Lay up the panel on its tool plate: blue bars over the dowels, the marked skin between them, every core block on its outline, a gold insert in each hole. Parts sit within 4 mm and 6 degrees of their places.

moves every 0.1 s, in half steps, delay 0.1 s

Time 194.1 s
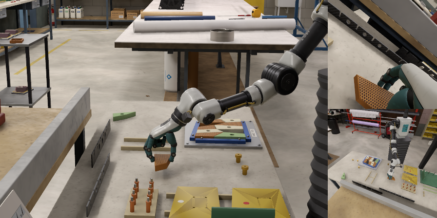C516 R499661671500600500400500509048t515513625i524575626m506577625r490540564l479539558e600599691

R568482587502542499500
R572488592502546499500
R572492592500546500500
R573496593500546500500
R575498594502546499500
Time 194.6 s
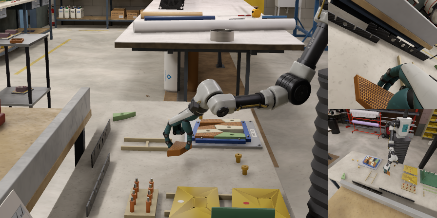C516 R517657693500600499411500546048t515513625i524575626m506577625r490540564l479539558e618612707

R573496593502546499500
R572496592502546499500
R571498594500548500500
R572498592500546500500
R573498593502546499500
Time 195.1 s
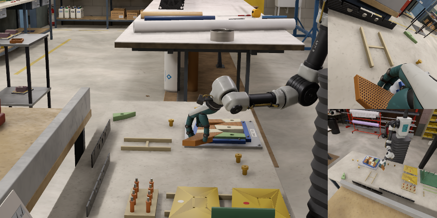C516 R535657716500600499436500577048t515513625i524575626m506577625r490540564l479539558e629614724

R570496590502546499500
R570498590502546499500
R572498592500546500500
R570498593500546500500
R570496593502546499500
